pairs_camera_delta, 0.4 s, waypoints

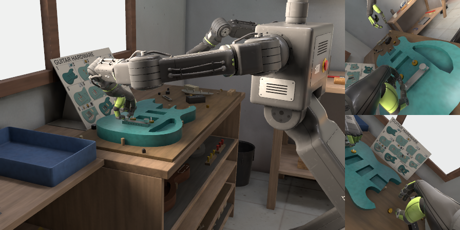R 92 -177 1652, -2 96 28, -96 -10 27, 27, tips 15 26 124, 24 68 125, 6 68 125, -10 40 66, -21 39 60. L -171 16 1402, -1 96 29, -55 24 -80, 6, tips 18 -32 106, 19 -61 108, 7 -45 62, -10 -43 56, -22 -41 51. Base. Camera 496, 1 -96 -29

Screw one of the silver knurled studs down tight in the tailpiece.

R: position x=+0 y=+0 z=+1 rotation rx=-0.1 ry=+0.0 rz=+0.1 grip=+1 thumb thumb_x=+0 thumb_y=+0 thumb_z=+0 index index_x=+0 index_y=+0 index_z=+0 middle middle_x=+0 middle_y=+0 middle_z=+0 ring ring_x=+0 ring_y=+0 ring_z=-1 little little_x=+0 little_y=+0 little_z=+0 | L: position x=+3 y=+1 z=+1 rotation rx=-0.7 ry=+44.6 rz=+13.6 grip=-6 thumb thumb_x=+0 thumb_y=-8 thumb_z=-4 index index_x=+1 index_y=+9 index_z=-5 middle middle_x=+0 middle_y=+1 middle_z=+0 ring ring_x=+0 ring_y=+0 ring_z=+0 little little_x=+0 little_y=+0 little_z=+0
